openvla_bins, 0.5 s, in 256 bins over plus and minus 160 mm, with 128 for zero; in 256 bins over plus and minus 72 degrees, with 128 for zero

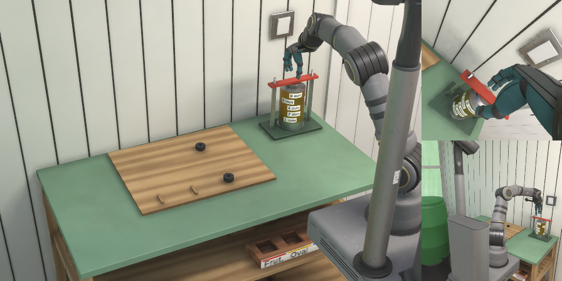R 252 -210 1977, 0 85 53, -40 -49 77, 44, tips 13 11 104, 18 68 105, 4 68 106. Base. Camera 1096, -1 -85 -53

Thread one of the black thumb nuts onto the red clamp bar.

84 189 86 128 128 128 145 128 128 128 128 128 128 128 128 128 128 128 128
